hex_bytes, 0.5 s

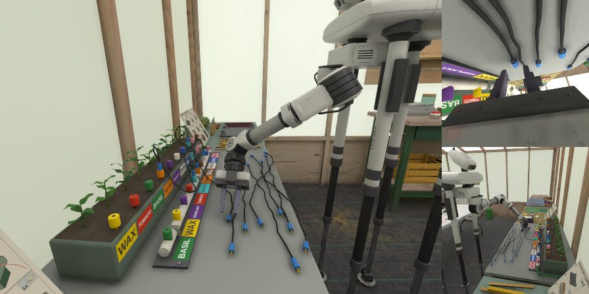R 16 379 594, -16 70 -69, 97 1 -22, 33. Base. Camera 413, -1 28 96, 100 2 0

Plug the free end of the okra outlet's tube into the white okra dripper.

8497AE850800800800CE4800800800
